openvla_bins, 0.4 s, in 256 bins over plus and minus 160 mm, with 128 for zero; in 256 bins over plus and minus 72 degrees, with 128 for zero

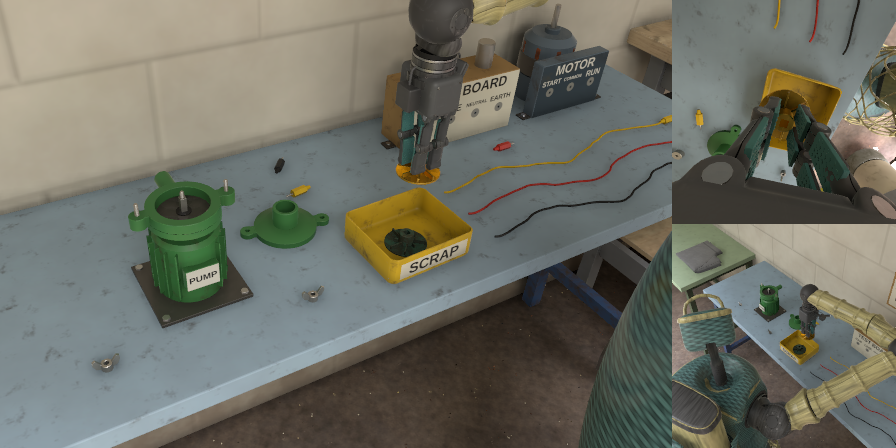R 130 -106 1100, -5 78 62, 52 55 -65, 20. Camera 1519, 5 -79 -62

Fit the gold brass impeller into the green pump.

52 124 83 127 129 129 24
